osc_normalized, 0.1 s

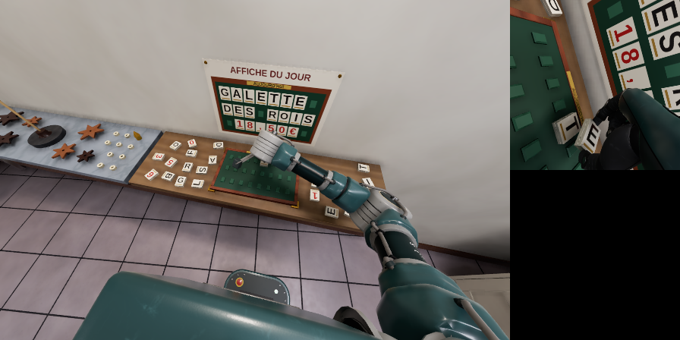R 556 46 940, 21 -34 -92, 86 51 0, 23, tips 15 20 124, 15 73 125, 6 44 66, -10 42 59, -21 41 53. Base. Camera 124 13 1465, 55 12 -82, 21 -98 0

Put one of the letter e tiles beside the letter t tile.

[0.001, 0.090, -0.013, -0.004, -0.001, -0.216, 0.83, 0.000, 0.000, 0.000, 0.000, 0.000, 0.000, 0.000, 0.000, 0.000, 0.000, 0.006, 0.000, -0.001, 0.000, -0.006, 0.000, 0.000, 0.000]
